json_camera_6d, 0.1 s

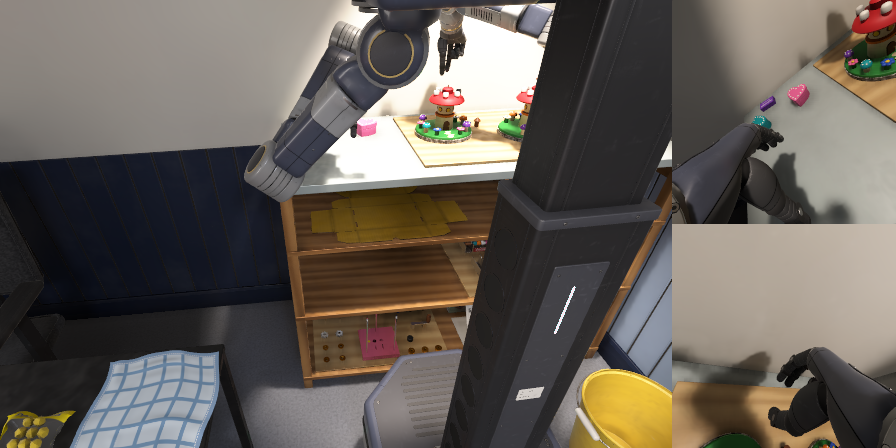R 341 -493 1208, 3 83 55, 37 -52 76, 36, tips 15 22 124, 24 72 125, 7 73 125, -10 40 66, -22 39 60. L 36 -253 971, 4 83 55, 11 54 -83, 96, tips 15 12 123, 21 -106 124, 4 -106 125, -13 -107 122, -28 -104 102. Base. Camera 1303, -3 -83 -55
{"right": {"position": [0.341, -0.493, 1.208], "rotation": [-0.927, -0.181, 0.330, 0.374, -0.524, 0.765], "gripper": 0.036, "thumb": [0.015, 0.022, 0.124], "index": [0.024, 0.072, 0.125], "middle": [0.007, 0.073, 0.125], "ring": [-0.010, 0.040, 0.066], "little": [-0.022, 0.039, 0.060]}, "left": {"position": [0.036, -0.253, 0.971], "rotation": [0.993, -0.093, 0.076, 0.114, 0.545, -0.831], "gripper": 0.096, "thumb": [0.015, 0.012, 0.123], "index": [0.021, -0.106, 0.124], "middle": [0.004, -0.106, 0.125], "ring": [-0.013, -0.107, 0.122], "little": [-0.028, -0.104, 0.102]}, "base": [0.000, 0.000, 0.000]}

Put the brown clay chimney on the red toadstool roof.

{"right": {"position": [0.374, -0.476, 1.204], "rotation": [-0.898, -0.216, 0.383, 0.438, -0.510, 0.740], "gripper": 0.035, "thumb": [0.015, 0.021, 0.124], "index": [0.024, 0.069, 0.125], "middle": [0.007, 0.071, 0.125], "ring": [-0.010, 0.040, 0.065], "little": [-0.021, 0.039, 0.060]}, "left": {"position": [0.036, -0.253, 0.971], "rotation": [0.993, -0.092, 0.076, 0.114, 0.546, -0.830], "gripper": 0.096, "thumb": [0.015, 0.012, 0.123], "index": [0.021, -0.106, 0.124], "middle": [0.004, -0.106, 0.125], "ring": [-0.013, -0.107, 0.122], "little": [-0.028, -0.104, 0.102]}, "base": [0.000, 0.000, 0.000]}
